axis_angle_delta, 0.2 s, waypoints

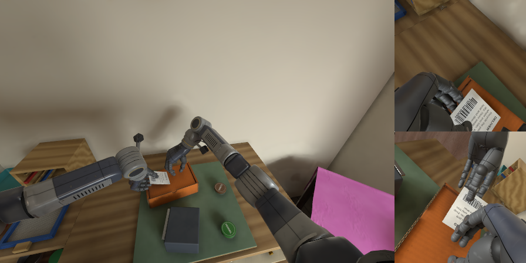R 605 -17 103, -1 5 -100, -19 98 5, 18, tips 14 28 125, 23 61 126, 6 61 125, -10 40 67, -21 39 59. L 572 83 124, 31 -55 -77, -31 -83 46, 19, tips 15 -32 124, 22 -69 126, 4 -62 125, -12 -62 122, -27 -64 109. Base. Camera 123 -16 643, 81 -16 -57, -19 -98 0

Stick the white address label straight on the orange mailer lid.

right position: 0.7 -1.7 1.5; rotation: 0.79 -0.02 0.62 0.1; gripper: 1.4; thumb: 0.1 0.5 0.0; index: 0.0 0.0 0.0; middle: 0.0 0.0 0.0; ring: 0.0 0.0 0.0; little: 0.0 0.0 0.0
left position: 0.3 -1.1 0.5; rotation: 0.54 -0.84 0.02 0.1; gripper: 2.1; thumb: 0.0 0.0 0.0; index: -0.1 0.0 0.0; middle: 0.0 0.0 0.0; ring: 0.0 0.0 0.0; little: 0.0 0.0 0.0
base: 0.0 0.0 0.0
